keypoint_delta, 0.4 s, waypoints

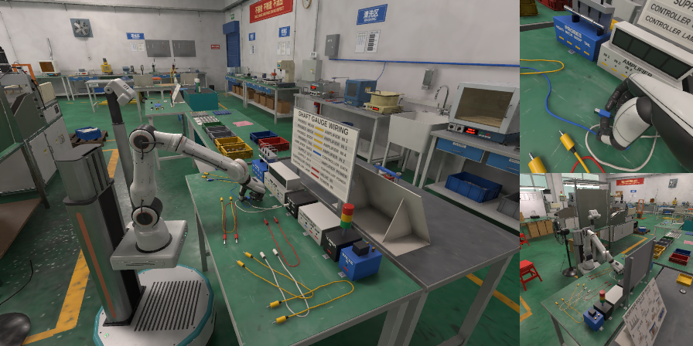R -62 736 1231, -22 95 20, 82 7 57, 7, tips 25 46 155, 25 87 157, 9 62 106, -14 57 94, -30 56 85. Base. Camera 1554, 0 42 91, 100 0 0

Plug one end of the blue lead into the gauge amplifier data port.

R500501500505501504493500496t499505500i501492500m500500500r500500500l501500500 B500500500
